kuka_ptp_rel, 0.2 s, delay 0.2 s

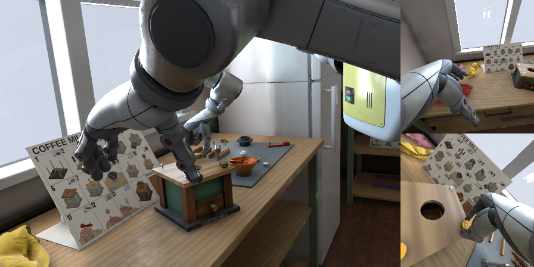R joints 98 68 -111 126 -131 63 -73, 530 -249 157, 0 0 -100, 97 -23 0, 11, tips 16 32 134, 16 71 136, 7 47 80, -11 43 71. L joints 23 80 0 105 110 -67 12, 582 419 342, -9 -50 -86, -94 33 -10, 104, tips 9 10 133, 25 -112 135, 6 -113 135, -11 -113 131. Torso joints 751. Base. Camera 514 845 473, 0 -97 -23, -100 2 -8

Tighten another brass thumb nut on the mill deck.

R: PTP_REL {A1 -1.44, A2 -4.40, A3 2.89, A4 -2.59, A5 5.52, A6 11.08, A7 12.38}
R: GRIP(0.0)
R: SET_thumb({thumb_x 0.0, thumb_y 2.1, thumb_z -1.0})
R: SET_index({index_x 0.0, index_y -1.9, index_z -0.6})
R: SET_middle({middle_x 0.1, middle_y 0.1, middle_z -1.4})
R: SET_ring({ring_x 0.0, ring_y 0.3, ring_z -1.8})
L: PTP_REL {A1 0.08, A2 -0.05, A3 -0.08, A4 -0.10, A5 -0.02, A6 -0.04, A7 -0.04}
